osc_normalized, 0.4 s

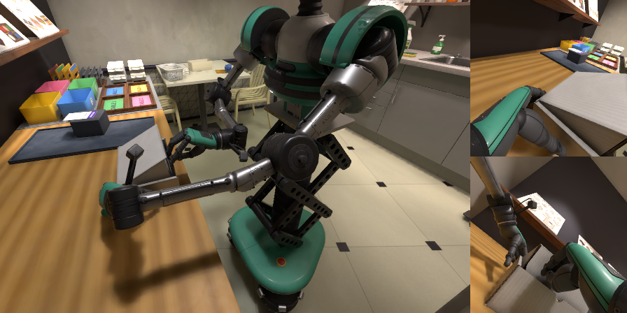R 476 15 923, 84 -9 -53, 54 4 84, 0, tips 13 50 119, 22 46 124, 2 50 125, -13 51 122, -28 53 109. L 595 57 878, -42 -59 -69, -81 58 0, 96, tips 15 12 123, 22 -107 123, 4 -106 125, -13 -107 122, -28 -104 102. Base. Camera 545 564 1291, -37 -74 -57, -90 44 0

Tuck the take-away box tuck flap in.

[-0.012, -0.001, -0.008, -0.001, -0.001, 0.013, 1.00, -0.035, -0.196, 0.106, 0.018, 0.108, 0.052, -0.001, 0.055, 0.031, 0.000, 0.000, 0.000, 0.000, 0.000, 0.000, 0.000, 0.000, 0.000, 0.000, 0.000, 0.000, -1.00, 0.000, 0.000, 0.000, -0.001, 0.008, 0.009, 0.000, 0.000, 0.000, 0.000, 0.000, 0.000, 0.000, 0.000, 0.000, 0.000, 0.000, 0.000]
